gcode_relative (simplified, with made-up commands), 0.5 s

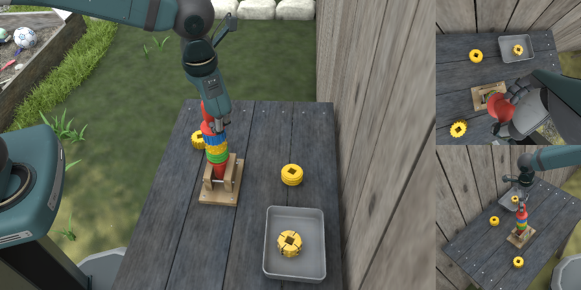R 534 20 1043, -13 59 -80, 18 -78 -60, 49, tips 15 14 124, 22 78 125, 4 79 125. Camera 481 -560 1533, 7 69 -72, 97 -22 -12

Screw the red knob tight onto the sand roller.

G91 G1 X0.8 Y3.3 Z-0.3 A-0.1 B0.4 C63.0 S49.5
